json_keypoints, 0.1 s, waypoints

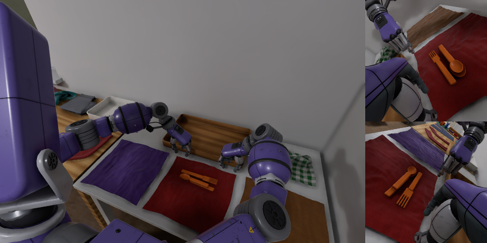R 600 -250 835, 0 0 -100, 0 100 0, 21, tips 15 19 124, 16 68 125, 6 44 74, -10 40 66. L 601 -37 834, 0 1 -100, 0 100 1, 21, tips 15 -21 124, 15 -71 125, 6 -43 74, -10 -40 66. Base. Camera 72 -302 1468, 71 34 -61, 41 -91 -3
{"right": {"points": [600.4, -250.6, 954.5, 599.9, -270.8, 834.4, 599.8, -229.3, 834.6], "thumb": [15.2, 19.5, 124.3], "index": [15.8, 68.1, 124.8], "middle": [6.1, 43.8, 73.6], "ring": [-9.7, 40.1, 65.6]}, "left": {"points": [600.7, -37.8, 953.7, 601.0, -16.3, 833.8, 600.9, -57.8, 833.6], "thumb": [15.1, -20.8, 124.1], "index": [15.4, -71.3, 125.3], "middle": [6.4, -43.3, 74.3], "ring": [-10.0, -40.2, 66.3]}, "base": [0.0, 0.0, 0.000]}

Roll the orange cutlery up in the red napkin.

{"right": {"points": [601.5, -249.1, 944.0, 601.1, -270.5, 823.9, 601.4, -227.1, 824.0], "thumb": [15.2, 19.9, 124.4], "index": [15.4, 72.8, 125.4], "middle": [6.2, 43.9, 74.3], "ring": [-10.3, 40.1, 66.2]}, "left": {"points": [602.0, -38.3, 943.3, 602.5, -16.1, 823.4, 602.4, -58.9, 823.1], "thumb": [14.9, -20.2, 124.2], "index": [14.9, -73.3, 125.4], "middle": [6.3, -43.6, 74.2], "ring": [-10.0, -40.0, 66.3]}}
